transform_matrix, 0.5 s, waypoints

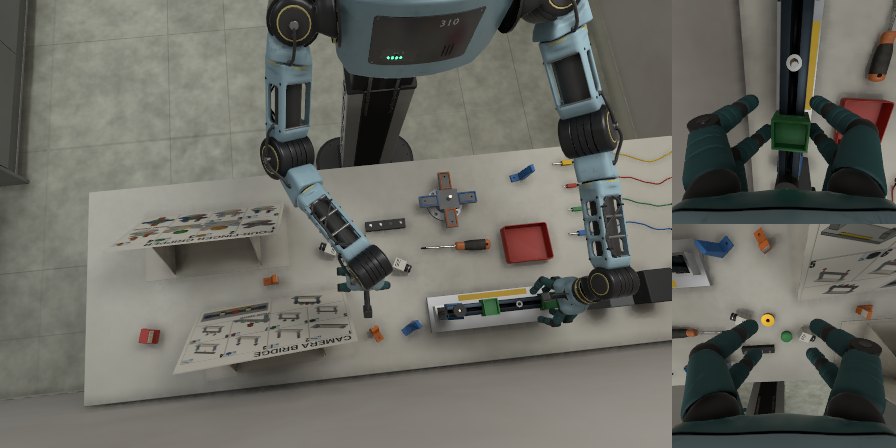R 522 -140 248, 0 0 -100, -6 -100 0, 53, tips 18 -34 131, 19 34 131, -19 34 131, -19 -34 131. L 623 304 203, 12 -20 -97, -99 -2 -12, 52, tips 18 34 131, 19 -34 131, -19 -18 129, -19 35 133. Base. Camera 634 -224 1315, -23 3 -97, 11 99 1
right matrix: 0.998 -0.056 -0.002 0.522 -0.056 -0.998 0.000 -0.140 -0.002 0.000 -1.000 0.248; gripper: 0.053; thumb: 0.018 -0.034 0.131; index: 0.019 0.034 0.131; middle: -0.019 0.034 0.131; ring: -0.019 -0.034 0.131
left matrix: -0.005 -0.993 0.121 0.623 -0.979 -0.020 -0.204 0.304 0.205 -0.119 -0.971 0.203; gripper: 0.052; thumb: 0.018 0.034 0.131; index: 0.019 -0.034 0.131; middle: -0.019 -0.018 0.129; ring: -0.019 0.035 0.133
base: 0.000 0.000 0.000

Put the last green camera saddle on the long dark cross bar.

right matrix: 0.998 -0.056 -0.002 0.522 -0.056 -0.998 0.001 -0.140 -0.002 -0.001 -1.000 0.248; index: 0.019 0.035 0.131; middle: -0.019 0.035 0.131
left matrix: -0.005 -0.993 0.120 0.623 -0.979 -0.020 -0.205 0.304 0.206 -0.118 -0.971 0.202; gripper: 0.074; thumb: 0.018 0.045 0.131; index: 0.019 -0.045 0.131; middle: -0.019 -0.045 0.131; ring: -0.019 0.047 0.131
